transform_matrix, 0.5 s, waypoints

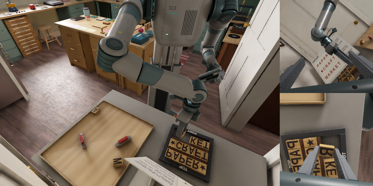R 546 -5 915, 0 0 -100, -76 65 0, 44. L 360 129 1059, 83 -54 15, -32 -67 -67, 128. Base. Camera 968 -223 1530, -75 1 -66, 0 100 2
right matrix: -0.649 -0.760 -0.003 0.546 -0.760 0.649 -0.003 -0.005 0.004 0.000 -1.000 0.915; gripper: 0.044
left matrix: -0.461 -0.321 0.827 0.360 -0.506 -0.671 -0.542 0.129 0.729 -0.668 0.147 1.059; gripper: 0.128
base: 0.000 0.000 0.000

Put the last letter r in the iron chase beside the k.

right matrix: -0.438 -0.899 0.005 0.553 -0.899 0.438 -0.002 0.035 -0.001 -0.005 -1.000 0.908; gripper: 0.034
left matrix: -0.462 -0.322 0.826 0.360 -0.506 -0.670 -0.544 0.129 0.729 -0.669 0.147 1.059
